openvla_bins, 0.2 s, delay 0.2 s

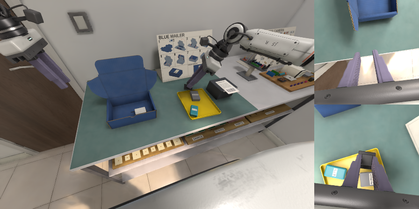R 178 -112 566, -40 54 74, 21 -73 65, 25. L -372 -88 418, 14 63 76, 30 71 -64, 30. Base. Head -17 49. Camera 1325, 0 -66 -75

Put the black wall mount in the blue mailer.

101 138 119 128 148 150 30 128 128 128 128 128 128 60 128 128 128 128 128
